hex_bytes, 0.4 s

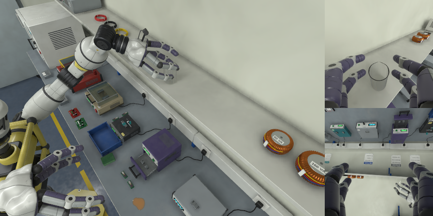R -276 667 279, 75 50 44, -54 8 84, 202, tips 29 -117 235, 29 116 235, -29 116 235, -29 -116 235. L 50 546 809, 91 41 -2, -3 0 -100, 95, tips 29 60 234, 29 -60 235, -29 -60 235, -29 60 234. Camera 1350, 0 73 68, 100 0 0

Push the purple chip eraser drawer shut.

8008008008008008000008008008008008008008008008008008008006F17FB4E18008008008BA8007C180080083C7FF80083C7FF8007C47FF
